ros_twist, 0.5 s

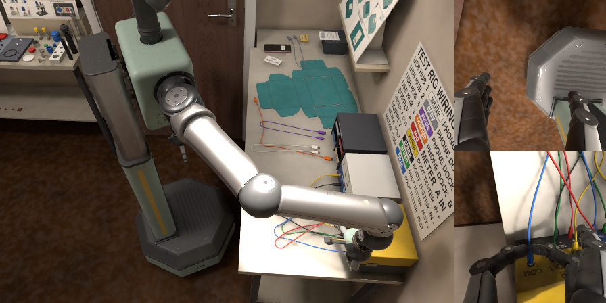R 415 -674 909, 8 17 -98, 39 90 19, 2, tips 0 -12 130, 23 82 143, 0 8 132, -23 84 142. L 97 255 470, 0 0 -100, 0 -100 0, 126, tips 0 76 145, 23 -74 147, 0 -74 147, -23 -74 147. Base. Camera -41 -901 1891, 20 58 -79, 93 -36 -2

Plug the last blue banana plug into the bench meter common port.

right_twist: {linear: {x: 0.002, y: 0.000, z: 0.001}, angular: {x: 0.00, y: 0.00, z: 0.00}}
right_gripper: {position: 0.000}
right_thumb: {thumb_x: 0.000, thumb_y: 0.002, thumb_z: -0.001}
right_index: {index_x: 0.000, index_y: -0.007, index_z: 0.004}
right_middle: {middle_x: 0.000, middle_y: -0.002, middle_z: -0.001}
right_ring: {ring_x: 0.000, ring_y: -0.003, ring_z: 0.002}
left_twist: {linear: {x: -0.001, y: 0.000, z: 0.000}, angular: {x: 0.00, y: 0.00, z: 0.00}}
left_gripper: {position: 0.126}
left_thumb: {thumb_x: 0.000, thumb_y: 0.000, thumb_z: 0.000}
left_index: {index_x: 0.000, index_y: 0.000, index_z: 0.000}
left_middle: {middle_x: 0.000, middle_y: 0.000, middle_z: 0.000}
left_ring: {ring_x: 0.000, ring_y: 0.000, ring_z: 0.000}
cmd_vel: {linear: {x: 0.000, y: 0.000}, angular: {z: 0.000}}
